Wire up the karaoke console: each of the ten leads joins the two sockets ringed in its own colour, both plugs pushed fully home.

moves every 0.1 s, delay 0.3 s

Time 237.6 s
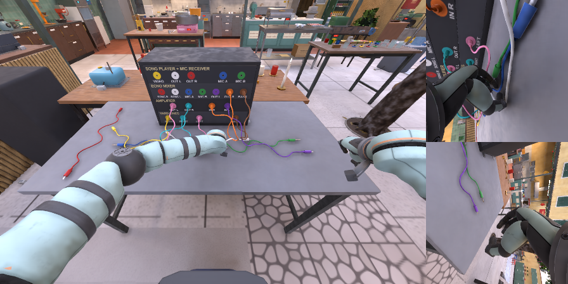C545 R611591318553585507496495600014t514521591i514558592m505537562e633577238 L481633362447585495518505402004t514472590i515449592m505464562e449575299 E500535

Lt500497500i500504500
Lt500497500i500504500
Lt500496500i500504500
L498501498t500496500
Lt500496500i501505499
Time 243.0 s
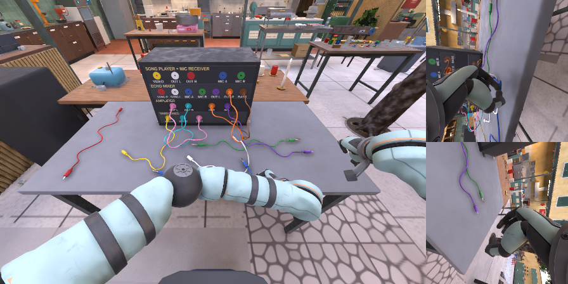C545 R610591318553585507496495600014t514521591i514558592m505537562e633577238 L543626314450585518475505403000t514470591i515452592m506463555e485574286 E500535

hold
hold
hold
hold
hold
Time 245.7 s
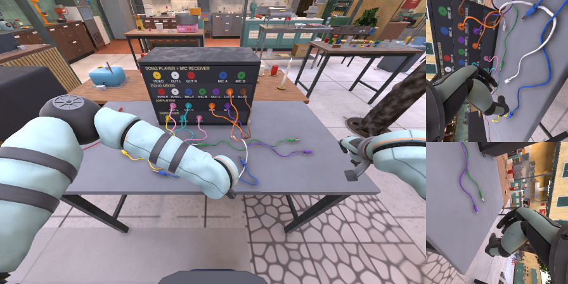C545 R611591318553585507496495600014t514521591i514558592m505537562e633577237 L486607319449585513483506402014t514480590i514444591m506463562e436542302 E500535

L445496503500496500500e446506475
L445496504500497500500e447508469
L445496504500497501500
L445495503500497501500
L446496502500497500500
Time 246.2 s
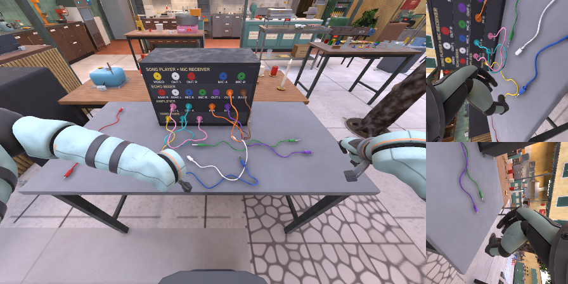C545 R611591318553585507496495600014t514521591i514558592m505537562e633577237 L457606321448585510489506401014t514479591i514442592m506463562e406544292 E500535

L451495503
L459496503500498500500
L473497502
L489498500
hold
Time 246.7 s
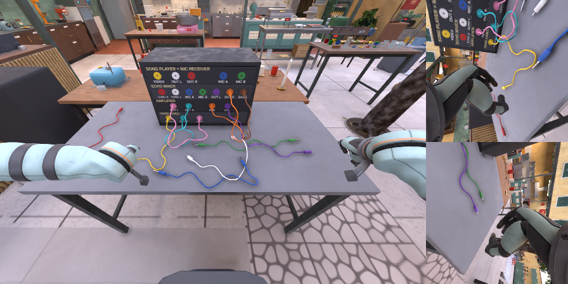C545 R611591318553585507496495600014t514521591i514558592m505537562e634577238 L428604324448585508494505400014t514479591i514442592m506463562e383542271 E500535

hold
hold
hold
hold
L501499499
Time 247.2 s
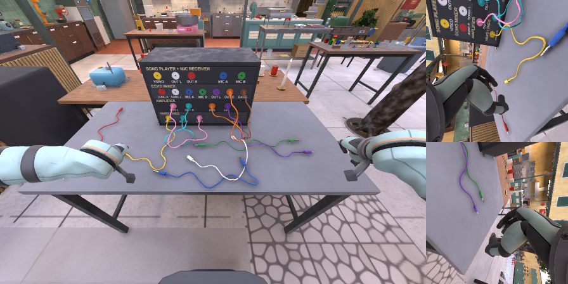C545 R611591318553585507496495600014t514521591i514558592m505537562e633577238 L420604324448585507495505400014t514479591i514442592m506463562e380541265 E500535

hold
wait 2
B501502500
B506509500
B513519500
B519529500
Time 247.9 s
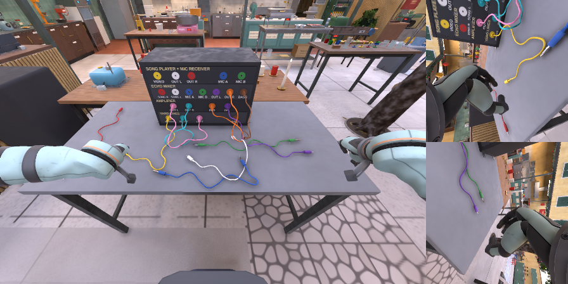C545 R611591318553585507496495600014t514521591i514558592m505537562e634577238 L421604324448585507495505400014t514479591i514442592m506463562e380541266 E500535

B524538501
B529544501
B533549501
B535552501
B535553501
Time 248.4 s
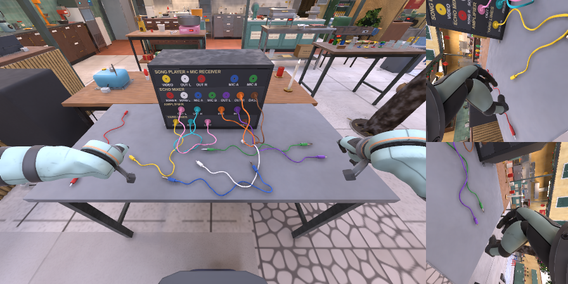C545 R610591319553585507496495600014t514521591i514558592m505537562e635577237 L420604325448585507495505400014t514479591i514442592m506463562e381541264 E500535

B534553501
B533550501
B530545501
B525538500
B520530500
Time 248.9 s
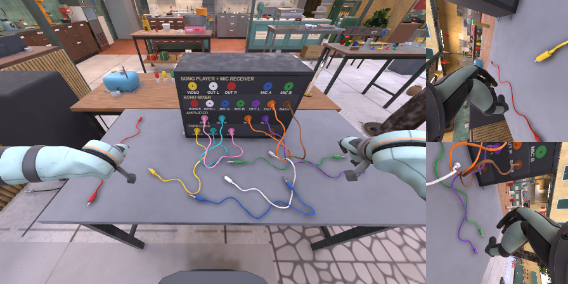C545 R611591318553585506496495600014t514521591i514558592m505537562e637577235 L421604324448585507495505400014t514479591i514442592m506463562e383541263 E500535

B514521500
B507512500
hold
hold
hold
